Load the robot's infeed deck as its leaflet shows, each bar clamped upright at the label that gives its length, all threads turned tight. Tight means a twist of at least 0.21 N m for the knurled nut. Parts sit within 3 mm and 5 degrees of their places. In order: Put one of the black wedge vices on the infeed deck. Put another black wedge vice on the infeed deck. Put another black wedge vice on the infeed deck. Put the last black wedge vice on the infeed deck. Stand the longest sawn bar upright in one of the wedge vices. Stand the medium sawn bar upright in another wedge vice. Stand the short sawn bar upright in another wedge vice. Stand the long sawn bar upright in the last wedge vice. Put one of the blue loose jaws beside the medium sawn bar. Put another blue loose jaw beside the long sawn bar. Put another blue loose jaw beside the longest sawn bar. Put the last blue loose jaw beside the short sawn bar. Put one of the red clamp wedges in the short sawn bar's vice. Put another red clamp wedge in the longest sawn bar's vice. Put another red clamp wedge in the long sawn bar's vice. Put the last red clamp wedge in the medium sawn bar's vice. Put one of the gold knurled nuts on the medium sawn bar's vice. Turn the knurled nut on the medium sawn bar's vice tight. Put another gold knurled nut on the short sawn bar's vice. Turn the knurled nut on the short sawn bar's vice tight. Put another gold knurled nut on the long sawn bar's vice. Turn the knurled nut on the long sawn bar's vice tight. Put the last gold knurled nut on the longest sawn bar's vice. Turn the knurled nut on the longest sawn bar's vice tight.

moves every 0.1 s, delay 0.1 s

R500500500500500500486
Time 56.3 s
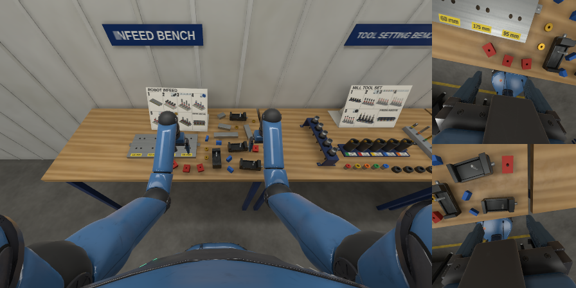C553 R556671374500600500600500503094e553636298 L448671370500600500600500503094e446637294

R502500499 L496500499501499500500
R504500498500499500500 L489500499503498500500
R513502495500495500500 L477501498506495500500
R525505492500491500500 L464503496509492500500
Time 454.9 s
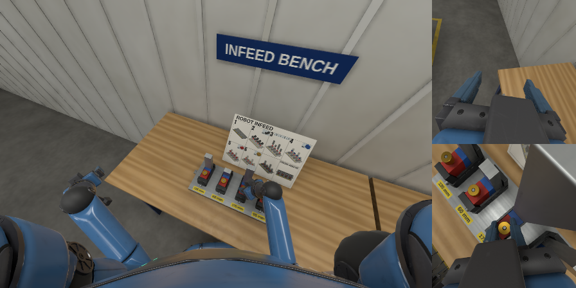C553 R532691329474587542585500552027e553650225 L367646321443560557568495573094e448652239

R502500500500540500500
R501500500500541500500
R501500500500542501500
R501500499500543501500
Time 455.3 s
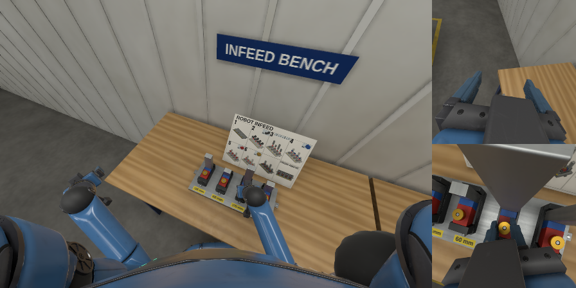C553 R533691329504587549600499494027e560649226 L367646321443560557568495573094e448652239

R501500499500545501500
R501500499500547501500
R501500498500548500500
R500500498500546500510
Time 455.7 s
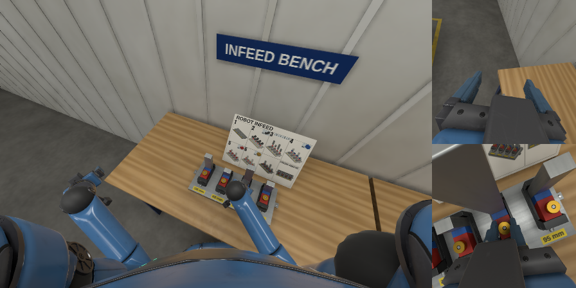C553 R534691329534587536573499432027e556652240 L367646321443560557568495573094e448652239

R500500498500537500508
R499500499501525500500
R499500500501505501500
R499499500500484501500
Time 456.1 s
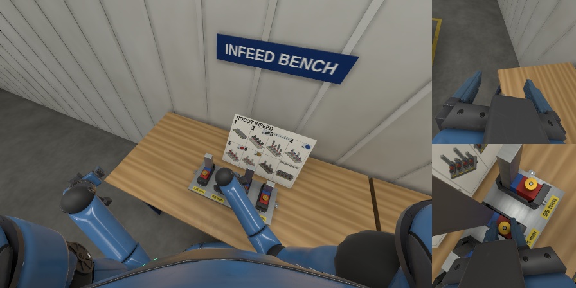C553 R534691328549586513526500403036e548652253 L367646321443560557568495573094e448652239

R500500500500467500500
R500500501500456500500
R499500502500452500500
R498500502500452500500
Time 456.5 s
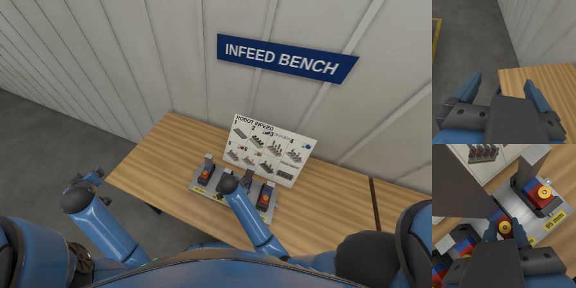C553 R534691328538587532564500423035e554652243 L367646321443560557568495573094e448652239

R498500501500454501500
R498500501500456501500
R498499500501458500500
R497499500501459500500
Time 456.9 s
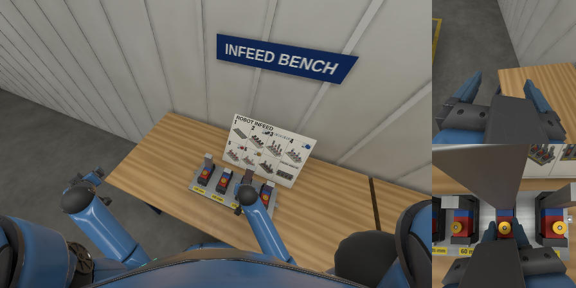C553 R533691329508587548599501483035e560650228 L367646321443560557568495573094e448652239

R498500499500460500500
R498500500501460500500
R498500500501461500465
R498500499500466500500
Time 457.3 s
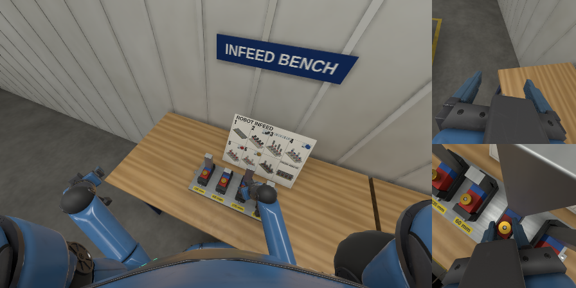C553 R532691329478587545590501543035e554649224 L367646321443560557568495573094e448652239

R499500499500473500500
R499500499500485500500
hold
R500500500
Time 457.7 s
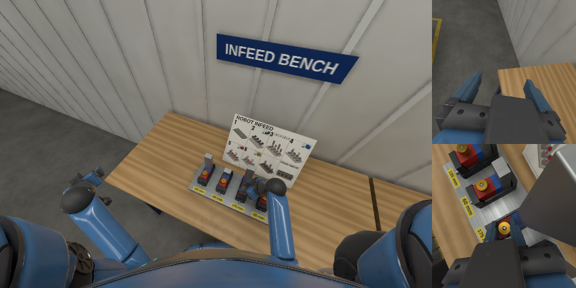C553 R532691328462586533567501574027e551651229 L367646321443560557568495573094e448652239

hold
hold
hold
R500500500500510499500
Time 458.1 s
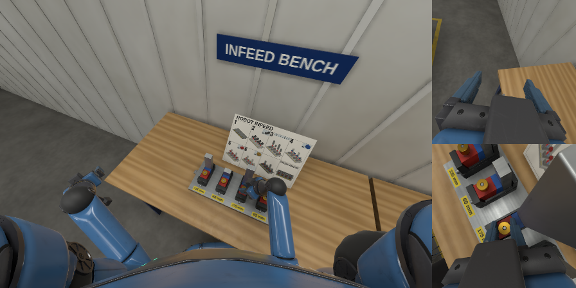C553 R532691329462586533567501574027e551651230 L367646321443560557568495573094e448652239

R501500501500521499500
R501500501500531500500
R502500501500537500500
R502500500500539500500
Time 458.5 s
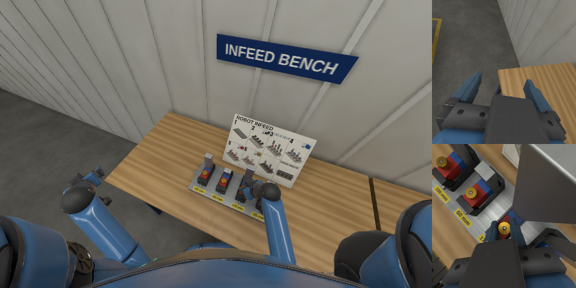C553 R532691329477587544589500546027e553650225 L367646321443560557568495573094e448652239

R502500500500540501500
R501500500499540501500
R501500499499541501500
R501500499500543501500
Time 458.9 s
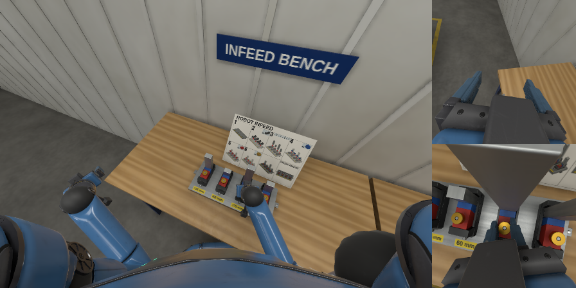C553 R533691329507587549599499486027e560649226 L367646321443560557568495573094e448652239

R501500499500545501500
R501500498500547501500
R501500498500548501500
R500500498500547501510
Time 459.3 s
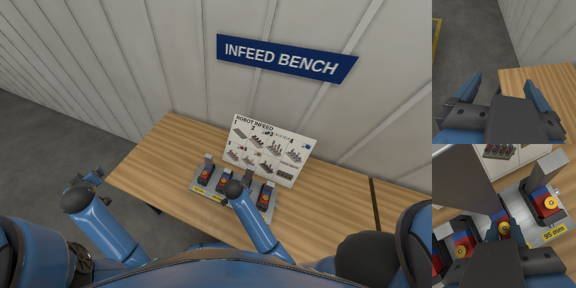C553 R534691328537587533567499426027e556652240 L367646321443560557568495573094e448652239

R500500498500538500508
R499500499500525500500
R499500500500504501500
R498500501500484501500
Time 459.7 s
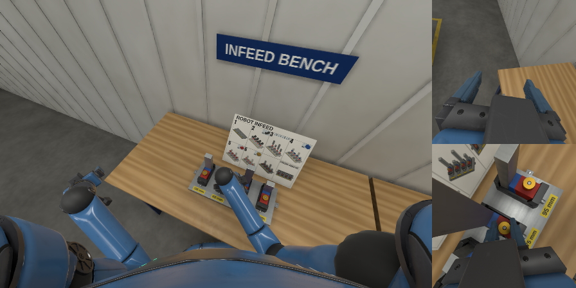C553 R535691328549586512525499403027e548652253 L367646321443560557568495573094e448652239

R498500502500467501500
R498500502500456501500
R497500502500452501500
R498501501500452501500
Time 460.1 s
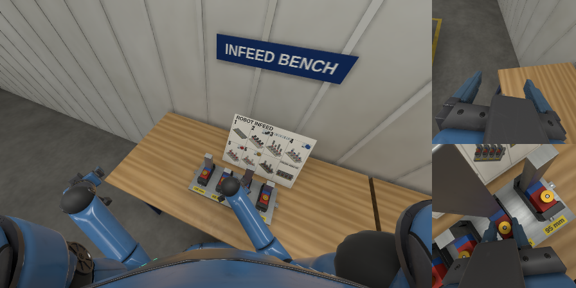C553 R534691329535587535571500429035e554652243 L367646321443560557568495573094e448652239

R498501501500453500500
R498500501500455500500
R498499500500458500500
R498500500500459500500
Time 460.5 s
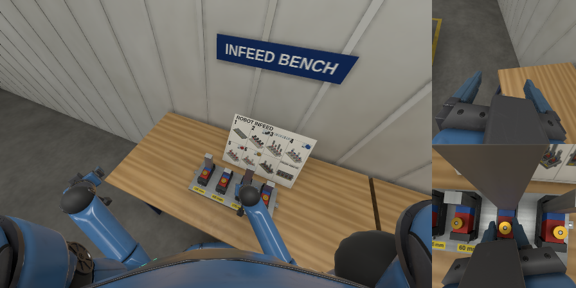C553 R533691329504587549600500491035e560650228 L367646321443560557568495573094e448652239

R498500500500460500500
R498500500501460500500
R498500499501461500465
R499500499500466500500
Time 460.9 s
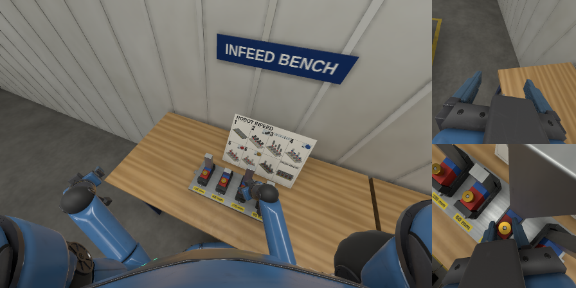C553 R532691329475587543587500549035e555649224 L367646321443560557568495573094e448652239

R499499499500475500500
R500500500500496500500
R501500500500516500500
R501501501500530500500
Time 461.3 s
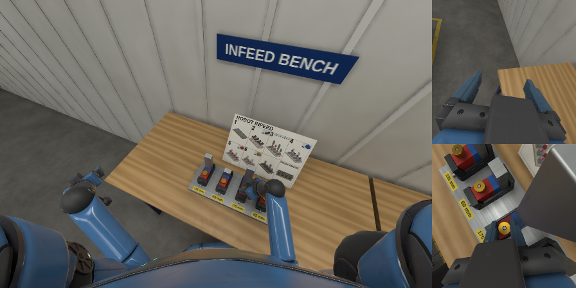C553 R532691329466587537575501567027e551650228 L367646321443560557568495573094e448652239

R502501501499537500500
R502501500499539500500
R502501500499540500500
R502501500500541500500
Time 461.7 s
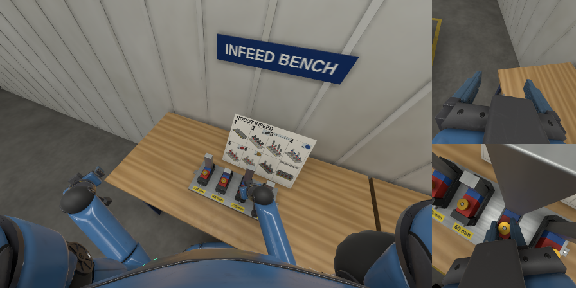C553 R533691329491587549598500518027e557649223 L367646321443560557568495573094e448652239

R502501499500542500500
R502501499500544501500
R501501499500546501500
R501501498500548500500
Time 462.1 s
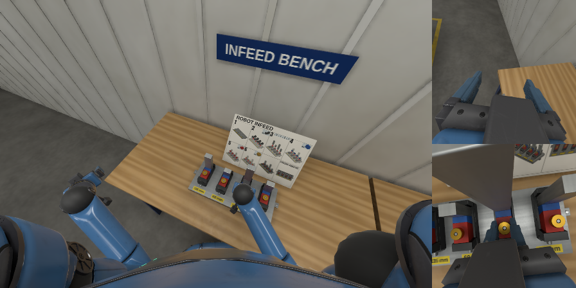C553 R534691329523587544589500455027e559651232 L367646321443560557568495573094e448652239

R501501498500549501500
R500501498500547501510
R499501498501538500508
R499500499501525500500
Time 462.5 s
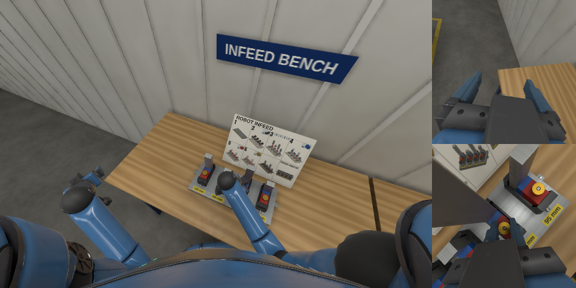C553 R535691328546587518539499408027e550652249 L367646321443560557568495573094e448652239

R499500500500504501500
R499500500500484501500
R499500500501468501500
R499500501501457500500
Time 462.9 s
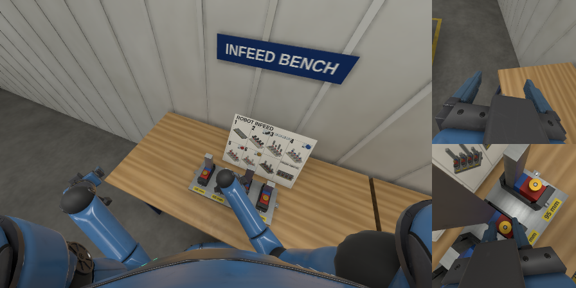C553 R534692328545587520542499409035e549652250 L367646321443560557568495573094e449652239

R499499502501452500500
R499499502500452500500
R498500501500454500500
R497500501500456500500
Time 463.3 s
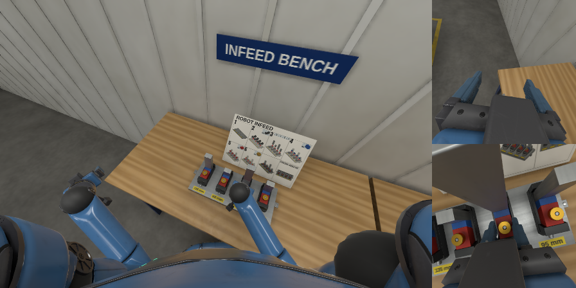C553 R533691329520587545591500459035e558651235 L367646321443560557568495573094e448652239

R498500501501457500500
R498500500501459500500
R498500499500460500500
R498500499500460500500
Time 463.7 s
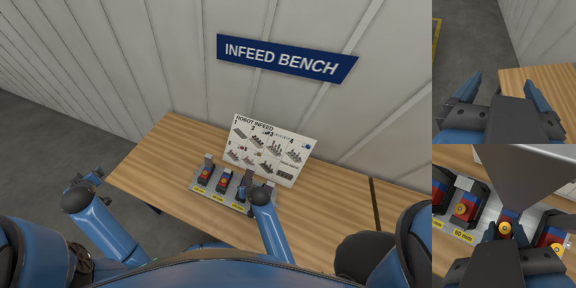C553 R533692329489587548598500522035e558649224 L367646321443560557568495573094e448652239

R498500499500461500465
R498500500500466500500
R499500500500475500500
R500500500500496500500
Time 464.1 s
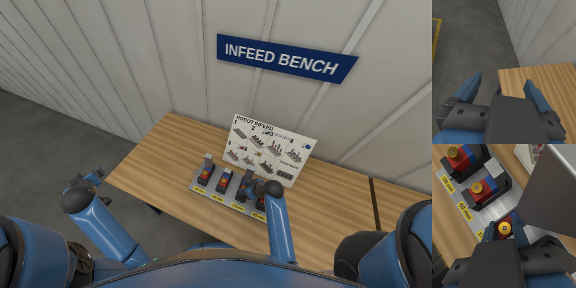C553 R532691329466587536573501568035e552650227 L367646321443560557568495573094e448652239

R501500500500516500500
R502499500500529499500
R502499500500537500500
R502499500500540500500
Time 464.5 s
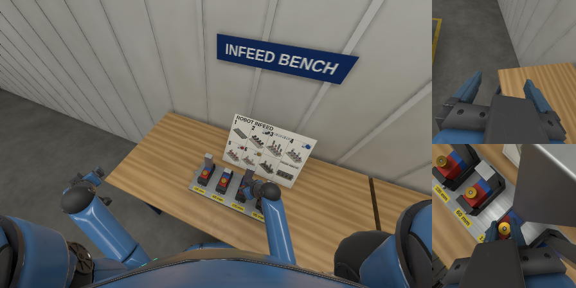C553 R532692329477587544589500546027e553650225 L367646321443560557568495573094e448652239

R502499499500540500500
R502500499500540500500
R502500499500542500500
R501500498500544501500
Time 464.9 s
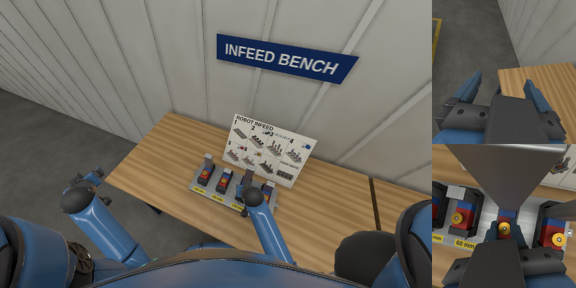C553 R533692329507587549599499487027e560649226 L367646321443560557568495573094e448652239

R501500498500546501500
R501500498500547501500
R500500498500548500500
R500500497500547500510
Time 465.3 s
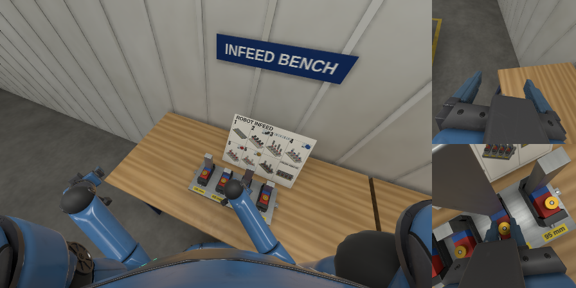C553 R534692329537587533567500426027e556652240 L367646321443560557568495573094e448652239

R499499498500538501508
R499499498500527501500
R498499499500514500500
R498499500500505500500
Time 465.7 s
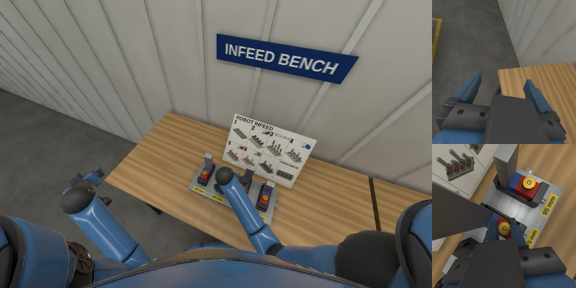C553 R535692328549587511523499403035e548652253 L367646321443560557568495573094e448652239

hold
hold
hold
hold
hold
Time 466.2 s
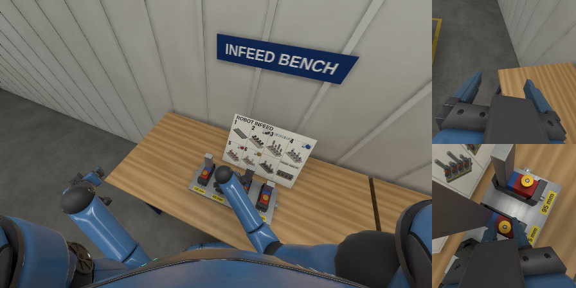C553 R534691328549587510521499402035e547652255 L367646321443560557568495573094e448652239

hold
R500500500500490500500
R500500501500478500500
R500500501501466501500
R499500501500457501500
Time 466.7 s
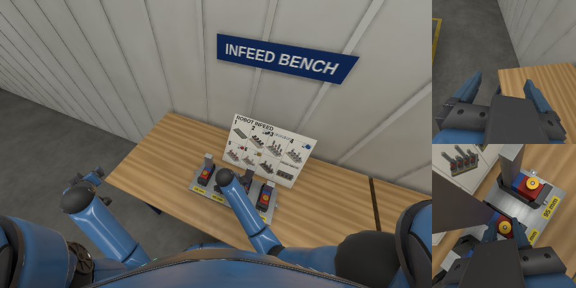C553 R534692328547587517536499407035e549652251 L367646321443560557568495573094e448652239

R498500501500453500500
R498500502501452500500
R498500502501453500500
R498499501501455500500
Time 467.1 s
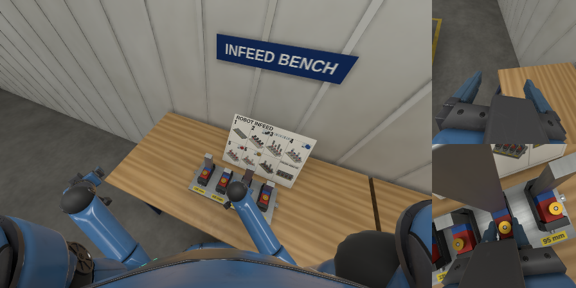C553 R534692329524587543587500451035e558651235 L367646321443560557568495573094e448652239

R498499500500458500500
R498500500500460500500
R498500500501461500500
R498500500501461500500
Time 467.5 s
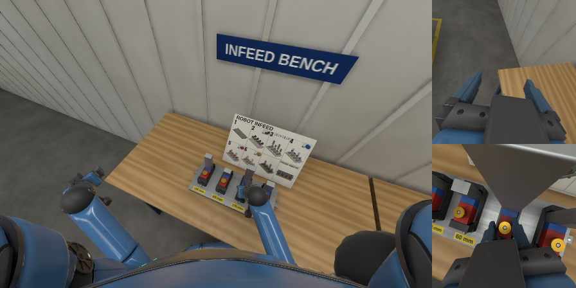C553 R533692329493587549599501514035e558649224 L367646321443560557568495573094e448652239

R498500499500461500465
R499500499500466500500
R499500499500474500500
R499500500500493500500
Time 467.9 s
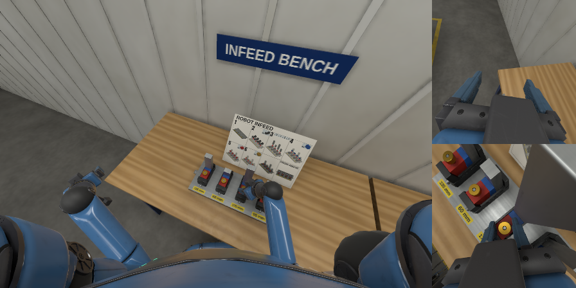C553 R532692329467587538577501564035e552650227 L367646321443560557568495573094e448652239

R500500500500514500500
R501500500500529499500
R502500500500536499500
R502500500500539500500
